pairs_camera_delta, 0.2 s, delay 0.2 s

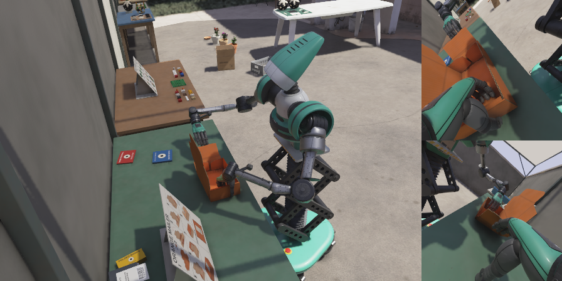R -38 22 1969, 19 97 16, 22 12 -97, 96, tips 15 -12 123, 21 105 124, 4 106 125, -12 106 122, -28 104 103. L 97 258 1665, 12 87 47, 31 42 -85, 46, tips 15 -16 125, 22 -76 125, 4 -78 125, -13 -78 121, -28 -80 109. Base. Camera 1122, -8 -85 -53

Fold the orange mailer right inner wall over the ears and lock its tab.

R: position x=-2 y=+1 z=+0 rotation rx=+0.0 ry=+0.1 rz=-0.1 thumb thumb_x=+0 thumb_y=+0 thumb_z=+0 index index_x=+0 index_y=+0 index_z=+0 middle middle_x=+0 middle_y=+0 middle_z=+0 ring ring_x=+0 ring_y=+0 ring_z=+0 little little_x=+0 little_y=+0 little_z=+0 | L: position x=+4 y=+14 z=+5 rotation rx=-1.5 ry=+1.0 rz=-1.4 grip=+5 thumb thumb_x=+1 thumb_y=-3 thumb_z=-1 index index_x=-1 index_y=-4 index_z=+0 middle middle_x=-1 middle_y=-11 middle_z=+4 ring ring_x=+0 ring_y=+0 ring_z=+0 little little_x=+0 little_y=+0 little_z=+0 | base forward=+0 left=+0 turn_left=+0.0
